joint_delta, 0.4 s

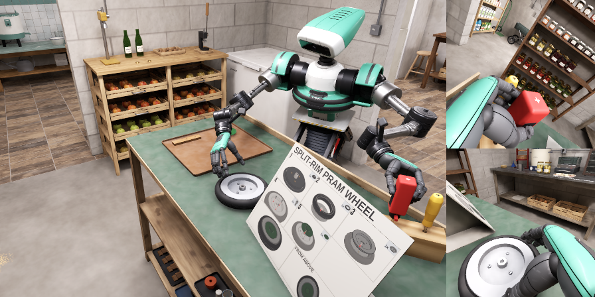R joints 74 20 -42 60 62 -49 30, 758 -65 904, 10 63 -77, 99 0 13, 96, tips 15 -12 123, 21 106 124, 4 106 125, -13 107 122, -28 105 102. L joints 85 53 -68 81 8 -79 158, 733 467 1003, 91 19 -36, 21 -98 2, 36, tips 15 -19 124, 20 -70 125, 4 -70 125, -12 -70 122, -28 -67 109. Torso joints 173. Base. Camera 1588 462 1523, -72 -50 -48, -57 82 0

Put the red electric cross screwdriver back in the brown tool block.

R500500500499500500499500t500501500i500500500m500500500r500499501l500500500 L498498500498499501501487t500501500i500499500m500499500r500499500l500499500
